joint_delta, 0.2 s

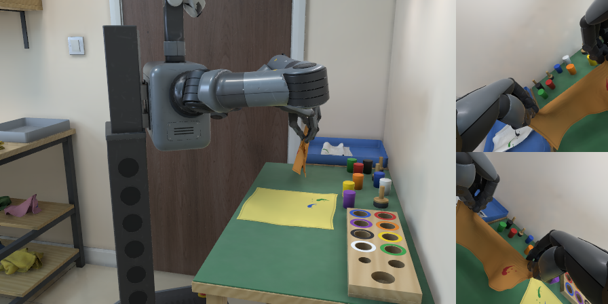R joints 74 71 -58 138 -123 101 -81, 429 -124 917, 12 -3 -99, 93 -35 12, 0, tips 16 48 119, 25 59 124, 6 57 123, -13 54 121. L joints 43 46 -40 130 41 -83 43, 525 36 919, 10 -4 -99, -86 50 -10, 0, tips 15 -51 119, 24 -54 124, 6 -56 125, -13 -50 121. Torso joints 531. Base. Camera -150 -1302 1220, 26 93 -26, 96 -27 -1

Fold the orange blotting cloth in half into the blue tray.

R521507522489519494474500t506527484i498479491m500491496r500500500 L525500515494505479509500t507475484i498522489m500513493r500500500 B500500500
